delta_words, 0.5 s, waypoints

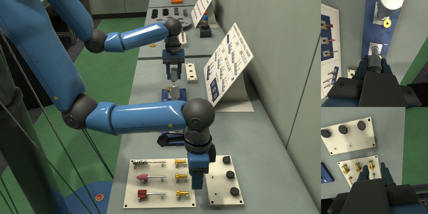R 69 590 491, 0 100 0, -1 0 -100, 36. L 32 581 1077, 0 100 0, -100 0 2, 38. Base. Camera 707, -3 57 82, 100 5 0

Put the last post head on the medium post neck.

R right 0 L left 1 down 3 away 1 tipaway 0 close 38 B500500500
